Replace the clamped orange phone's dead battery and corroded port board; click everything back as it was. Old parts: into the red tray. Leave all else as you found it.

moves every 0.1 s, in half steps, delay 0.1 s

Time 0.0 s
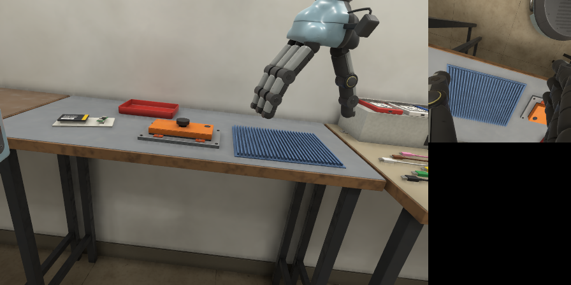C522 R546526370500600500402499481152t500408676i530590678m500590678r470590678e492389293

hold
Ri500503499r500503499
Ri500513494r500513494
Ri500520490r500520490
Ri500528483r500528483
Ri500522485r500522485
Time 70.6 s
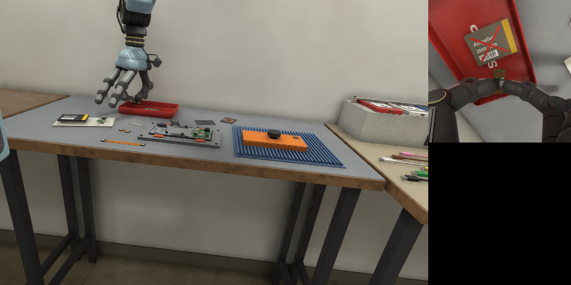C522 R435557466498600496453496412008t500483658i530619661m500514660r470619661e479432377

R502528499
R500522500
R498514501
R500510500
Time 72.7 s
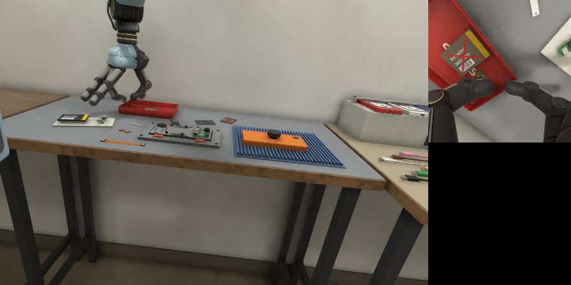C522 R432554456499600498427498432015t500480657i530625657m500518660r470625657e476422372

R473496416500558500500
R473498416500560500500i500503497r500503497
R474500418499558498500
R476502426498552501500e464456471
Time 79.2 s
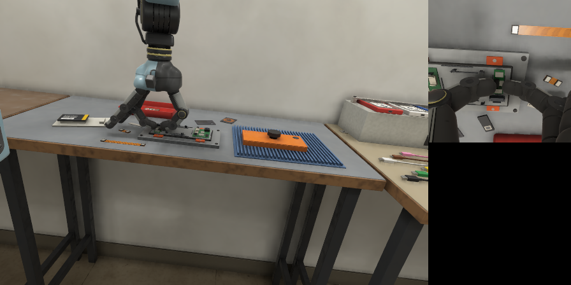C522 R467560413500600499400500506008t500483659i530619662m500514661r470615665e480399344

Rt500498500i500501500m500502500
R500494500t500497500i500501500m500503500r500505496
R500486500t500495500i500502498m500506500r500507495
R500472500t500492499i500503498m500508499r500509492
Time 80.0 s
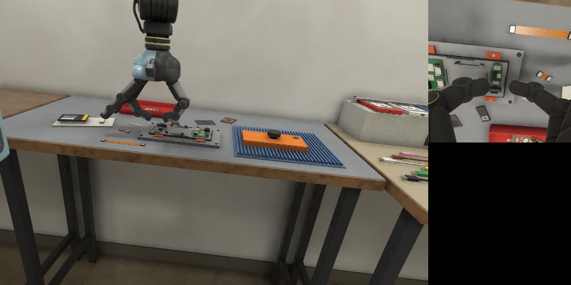C522 R465553413500600499400500498031t500472658i530624658m500526661r470623659e479396340

R430492510500440500500
R426498511500438500500e503512516
R424498510500440500500e506516519
R428500511501440502500e507518523
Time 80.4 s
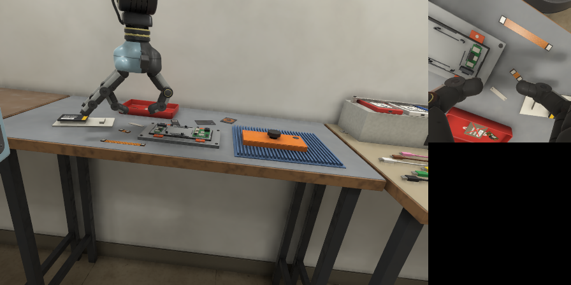C522 R451550415500600499409500458049t500463659i530624657m500535661r470625657e478397341

R429500513501440502500
R428500511501440502500
R429502513501440502500
R426500511500440500500
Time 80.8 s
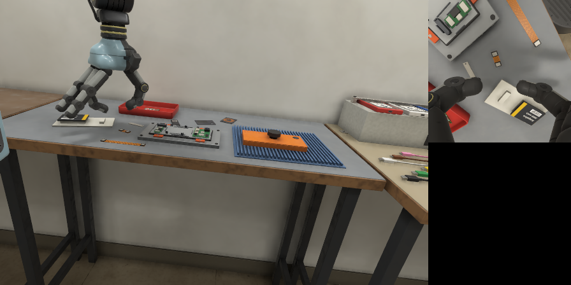C522 R437551417500600499434499425049t500463659i530624657m500535661r470625657e479400347

R428500511500442500500
R428500511500442500500
R428502511499440502500
R426504511499440502500
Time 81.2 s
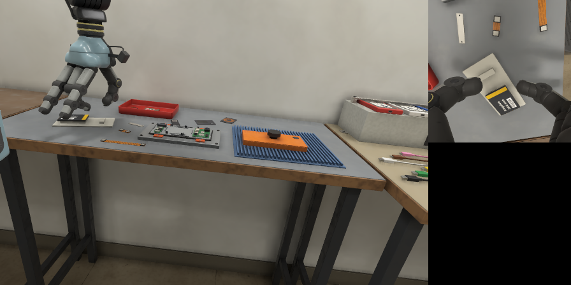C522 R424550419500600499465499406049t500463659i530624657m500535661r470625657e477404353

R430506510501442502500
R434510509501444502500
R450516507500454500500
R471520507500472500500
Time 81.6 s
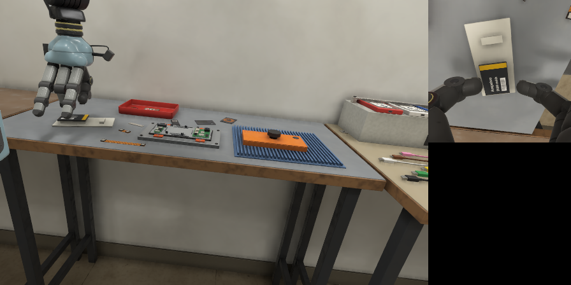C522 R410551421500600499507499400049t500463659i530624657m500535661r470625657e476411362

R488518501500486500500
R498514499
hold
hold
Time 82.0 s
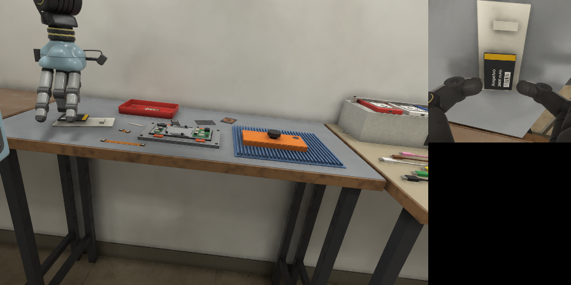C522 R404555422500600498526498403049t500463659i530624657m500535661r470625657e475415366

R500500500
hold
hold
R502508499e507508502
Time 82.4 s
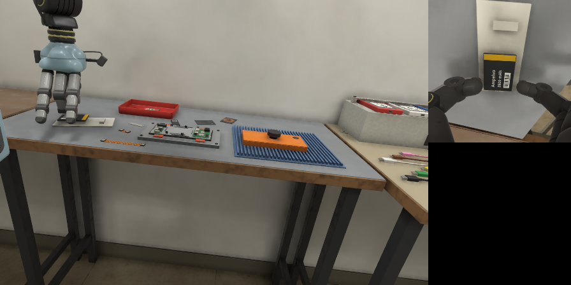C522 R404556422500600498525498403049t500463659i530624657m500535661r470625657e475415366

R502516501
R502522501
R501520502
R499514498
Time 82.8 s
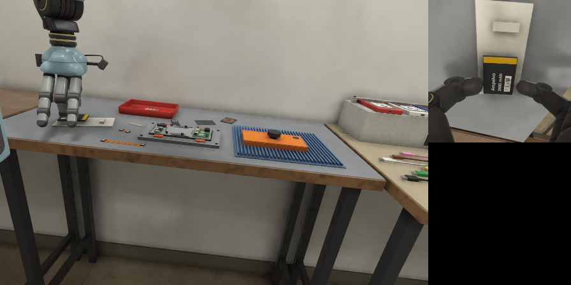C522 R405558422500600498525498403049t500463659i530624657m500535661r470625657e476417367

R500510500
hold
hold
hold
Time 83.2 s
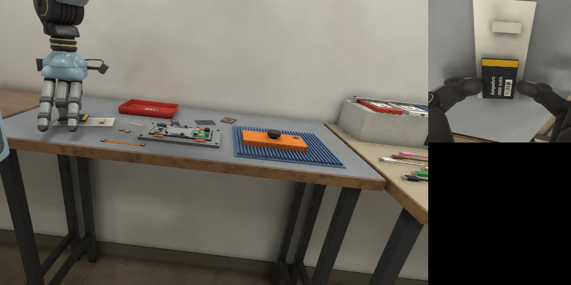C522 R405561422500600498525498403049t500463659i530624657m500535661r470625657e476418369

hold
Rt500503499m500496499
Rt500505499m500495499
hold
Rm500497499
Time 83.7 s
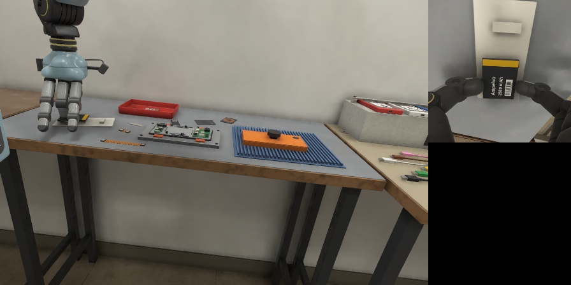C522 R405561422500600498525498403044t500465659i530624657m500532661r470625657e476418369

Rt500499500i500499501m500497498r500499501
Ri500495504m500495498r500496504
R500500500t500500499i500493506r500493506
R500496500t500503499i500493506m500494499r500492506
R500490500i500492506r500494505
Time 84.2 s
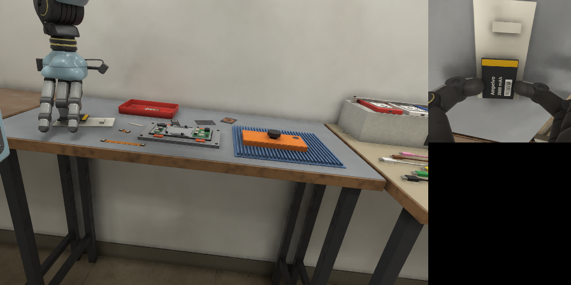C522 R405561422500600498525498403043t500464658i530619662m500531660r470620661e476418369

R500480500500502500500r500494505
R518472497500504500500r500493505
R546462495502508499500i500496503r500498501
R579466491502510499500i500495503
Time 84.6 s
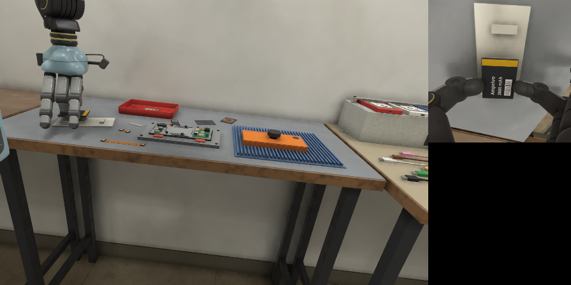C522 R407556422500600498524498403043t500464658i530612667m500531660r470612668e476416366

R599476489501512502500r500499501
R609490488501512502500i500498501r500495503
R615496487500514500500i500497501r500496503
R614500485499514498500r500499500e552498443
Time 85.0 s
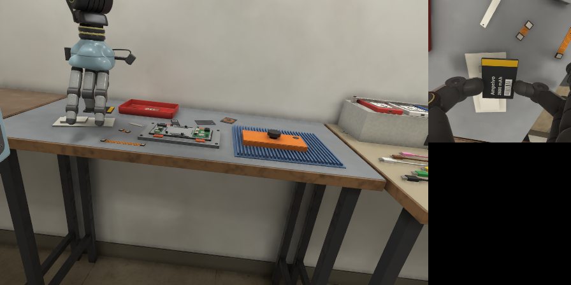C522 R426552420499600500516500401043t500464658i530607670m500531660r470609669e486411354

R613500487499514498500r500499500
R616500489500512500500
R613500487500512500500r500496502
R613500487499512498500
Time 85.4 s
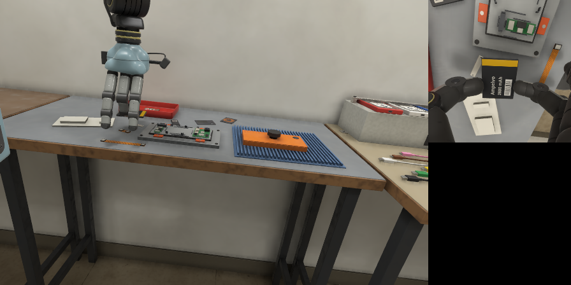C522 R446552418499600500507500400043t500464658i530605671m500531660r470608669e496411342

R613500487499514498500
R607500489501512498500
R593504489502512499500
R569506492500508500500
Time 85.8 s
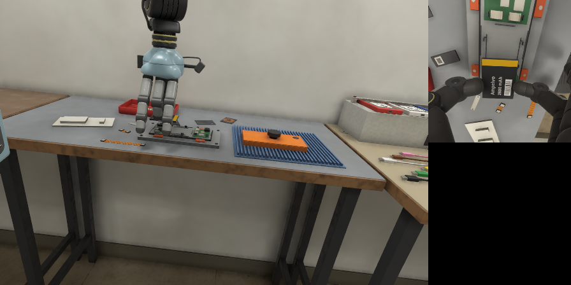C522 R469552416500600500499500400043t500464658i530605671m500531660r470605671e503411332

R543508496499506498500
R522510498
R508508498
R502506499
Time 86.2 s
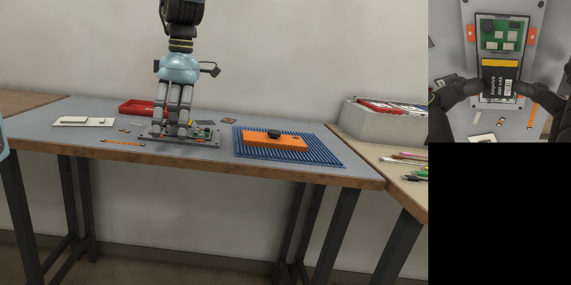C522 R479554415500600500494500400043t500464658i530605671m500531660r470605671e507413328

hold
hold
hold
hold
R498508499
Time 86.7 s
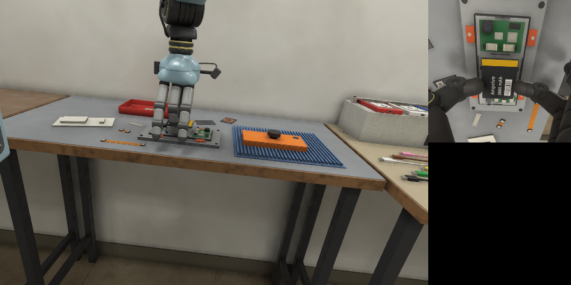C522 R480555415500600500494500400043t500464658i530605671m500531660r470605671e507413329

R498518499
R499522498
R500520500
R500514500
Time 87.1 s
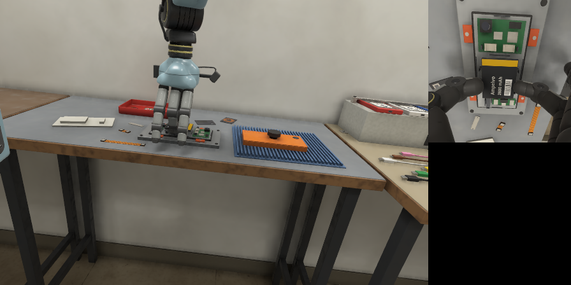C522 R479557415500600500494500400043t500464659i530605671m500531660r470605671e507414330

R498510501
hold
hold
hold
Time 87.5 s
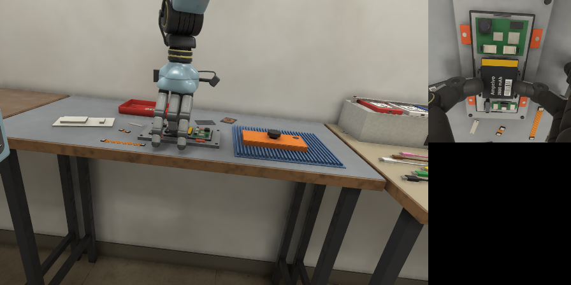C522 R479560415500600500494500400043t500464659i530605671m500531660r470605671e507415331

Rt500502499m500498499
Rt500499500m500499500
R500498500t500499501m500501500
hold
R500496500t500499502i500502499m500503500r500502499
R500494500t500499501i500511493m500505501r500511493
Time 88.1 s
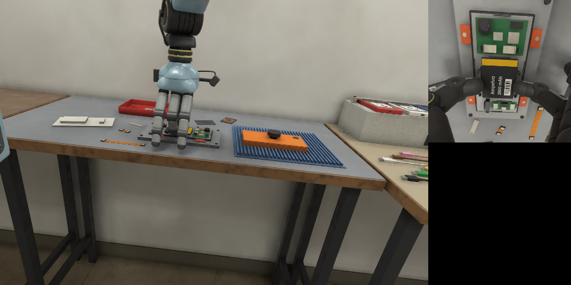C522 R479559415500600500494500400044t500464659i530605671m500531660r470605671e507415331

R500486500t500499501i500515490m500504501r500514491
R500482500t500500499i500515490r500514490
Ri500509493r500509493
R500496500t500500499i500505496r500506495
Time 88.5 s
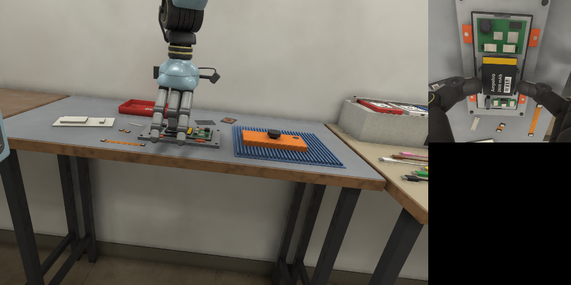C522 R479558415500600500494500400049t500463660i530616664m500535661r470617664e507414330

Ri500503497
Rr500502498
hold
R498492499t500503499m500497499
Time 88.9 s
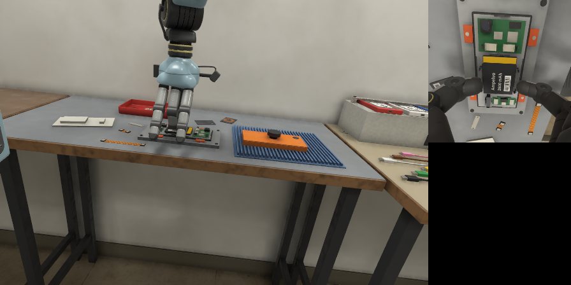C522 R479557415500600500494500400049t500463659i530624657m500535661r470624658e507414330

R495482497t500506499m500493499e501494489
R478476490499500498500t500510499m500490499
R452482479498500494500t500510499m500490499
R424490468497500490500t500509499m500489499
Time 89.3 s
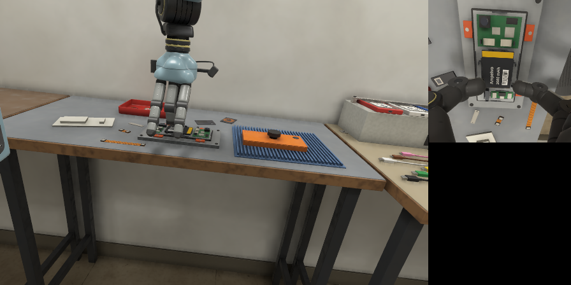C522 R477553413501600500494500400035t500469658i530624657m500528660r470622660e506412328

R407496461497500488500t500510500m500495500
R404498458496500487500m500495500
R401500456496500487500t500496500m500499500
R400502457496500487500t500498498i500498502m500493498r500502498
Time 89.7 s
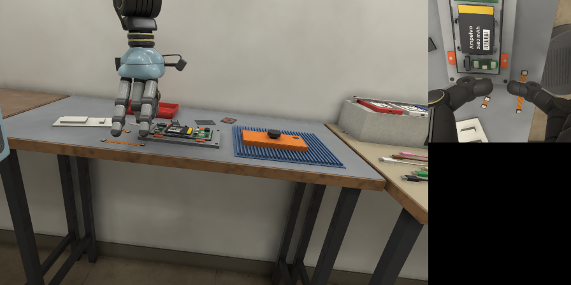C522 R459553405510599498494499400018t500479659i530624657m500520660r470622660e493403334

R401506456495500489500t500499499i500501500m500499500r500503497e436482544
R414512463495498491500t500505500m500498501e447494547
R431520471496498493500t500501500m500499500e460504547
R454526480498500494500t500505498i500497503m500491496r500501499e471510544
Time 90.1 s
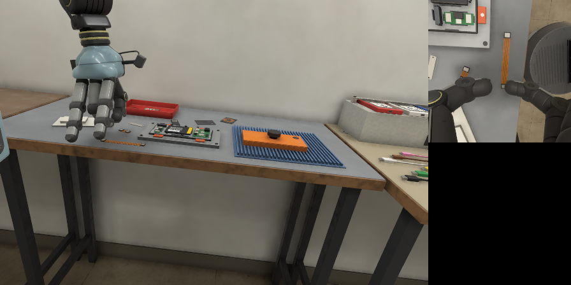C522 R441554397518598496494497400016t500478658i530624657m500518660r470621660e479398342

R478526490499500496500t500501500i500501499m500499500r500504496
R495518497t500502500i500501499m500498500r500504497
R500510500t500501501i500503497m500505502r500505496
R500506500m500503501r500505496
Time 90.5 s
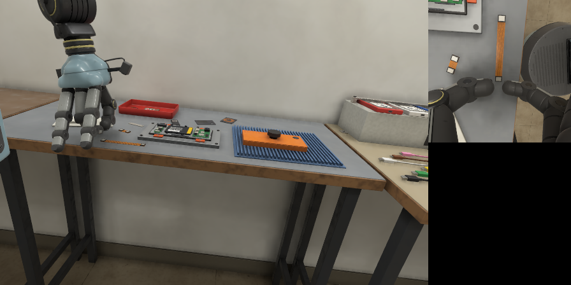C522 R437558395521598495494496400011t500480657i530623659m500514659r470621661e475400349

Rr500502498
hold
hold
R500510500
R500518500
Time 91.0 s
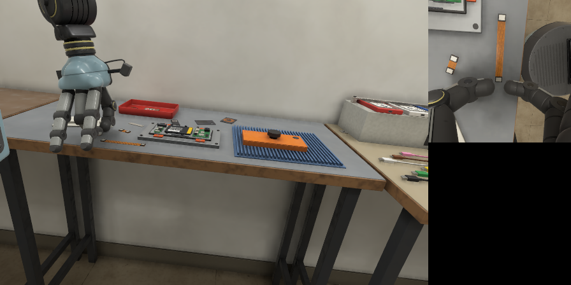C522 R437559395520598495494496400013t500481658i530622659m500517660r470625657e476401350

R498524501
R498520501
R500514500
R502508499
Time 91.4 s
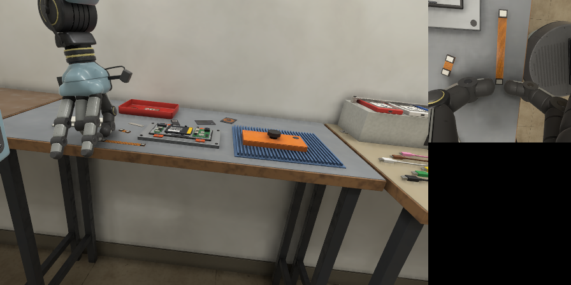C522 R437563395520598495495496400013t500481658i530622659m500517660r470625657e476403353

R499504498
R499504498
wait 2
Rt500503501i500502498m500497500
Rt500504501m500495500
Rt500504501
